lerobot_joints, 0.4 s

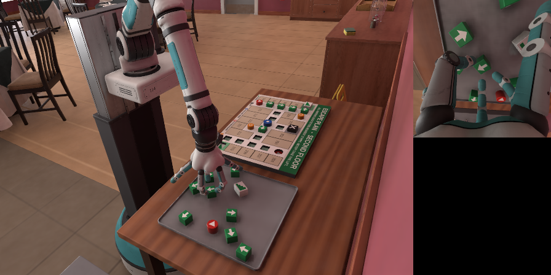R joints 20 41 114 0 25 21, 496 -162 51, 0 0 -100, 76 -65 0, 45, tips 0 -31 146, 111 -35 131, 18 24 146, -18 24 147, -113 -37 129. Torso joints 746. Base. Camera 956 -676 689, -55 63 -55, 78 61 -9
{"j1.pos": 20.5, "j2.pos": 40.9, "j3.pos": 114.4, "j4.pos": -0.1, "j5.pos": 24.8, "j6.pos": 20.5, "grip.pos": 28, "thumb_x.pos": 0.0, "thumb_y.pos": -30.7, "thumb_z.pos": 146.3, "index_x.pos": 110.6, "index_y.pos": -35.5, "index_z.pos": 131.4, "middle_x.pos": 17.8, "middle_y.pos": 24.5, "middle_z.pos": 146.5, "ring_x.pos": -17.9, "ring_y.pos": 24.5, "ring_z.pos": 146.6, "little_x.pos": -112.6, "little_y.pos": -37.0, "little_z.pos": 129.0, "t1.pos": 746.3, "forward.pos": 0.0, "left.pos": 0.0, "turn_left.pos": 0.0}

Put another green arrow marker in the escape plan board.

{"j1.pos": 20.5, "j2.pos": 41.2, "j3.pos": 114.3, "j4.pos": -0.7, "j5.pos": 24.3, "j6.pos": 21.0, "grip.pos": 29, "thumb_x.pos": 0.0, "thumb_y.pos": -31.1, "thumb_z.pos": 146.1, "index_x.pos": 113.9, "index_y.pos": -36.5, "index_z.pos": 128.0, "middle_x.pos": 18.4, "middle_y.pos": 24.7, "middle_z.pos": 146.6, "ring_x.pos": -17.9, "ring_y.pos": 24.6, "ring_z.pos": 146.5, "little_x.pos": -112.6, "little_y.pos": -36.9, "little_z.pos": 129.0, "t1.pos": 746.3, "forward.pos": -0.1, "left.pos": 0.0, "turn_left.pos": 0.0}
